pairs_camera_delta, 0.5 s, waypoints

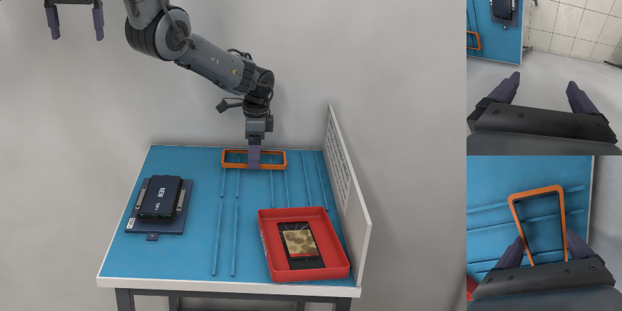R 54 1 1288, -2 87 49, 4 -49 87, 81. L -366 -286 1145, -2 87 49, -100 -3 3, 94. Base. Camera 655, 2 -87 -49

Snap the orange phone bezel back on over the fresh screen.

R: position x=-38 y=-3 z=-41 rotation rx=+0.3 ry=-13.3 rz=-7.5 grip=-8 | L: position x=+0 y=+0 z=+0 | base forward=+0 left=+0 turn_left=+0.0
